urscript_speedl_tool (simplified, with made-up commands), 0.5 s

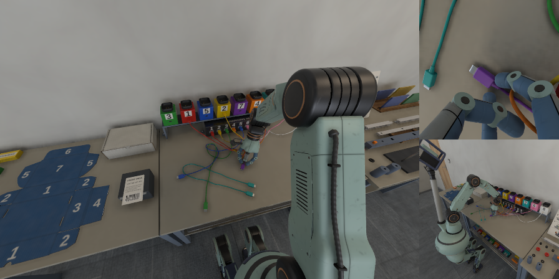R 178 621 385, -15 93 -33, 40 36 84, 26, tips 0 28 102, 15 8 147, -15 9 147. Base. Camera 644, 0 75 66, 100 0 0

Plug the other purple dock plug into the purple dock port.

speedl(in_tool([0.000, 0.004, 0.004, 0.00, 0.00, 0.00]), a=5)
rq_move(207)
set_thumb([0.000, 0.000, 0.000])
set_index([0.000, 0.000, 0.000])
set_middle([0.000, 0.000, 0.000])
set_base([0.000, 0.000, 0.000])
